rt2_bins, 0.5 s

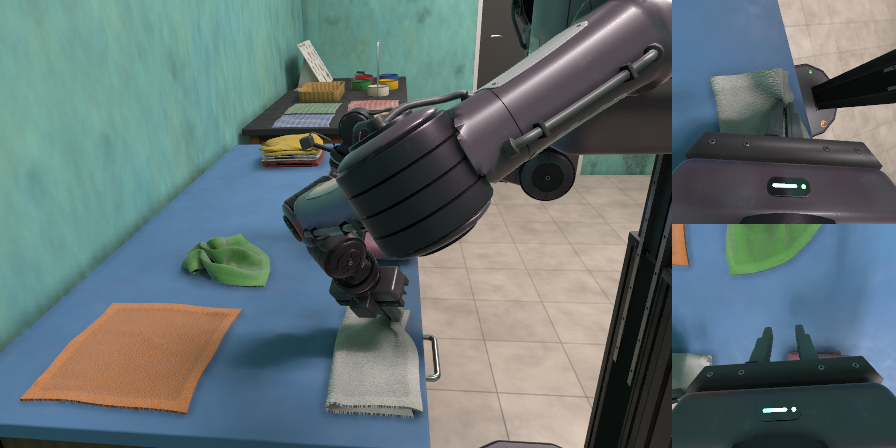R 475 -248 865, 35 2 -94, 5 -100 -1, 32. L 332 6 801, -36 -45 -82, -92 33 23, 4. Base. Camera 324 715 1285, 12 -91 -41, -99 -12 -4

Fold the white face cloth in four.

0 128 128 128 128 128 128 180 127 128 129 128 128 128 196 128 128 128
